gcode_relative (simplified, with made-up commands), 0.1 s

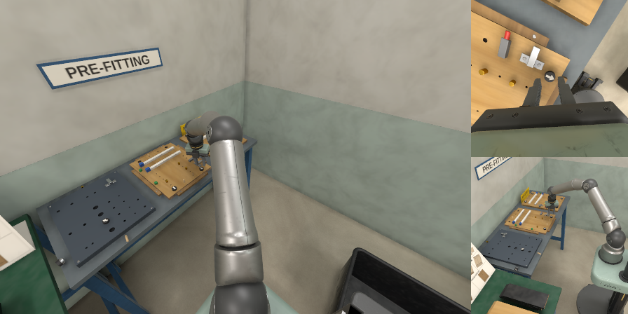R 584 -354 43, 4 -6 -100, -86 -50 0, 30. Base. Camera -14 84 674, 49 -60 -63, -78 -63 0

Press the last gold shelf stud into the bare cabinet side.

G4 P0
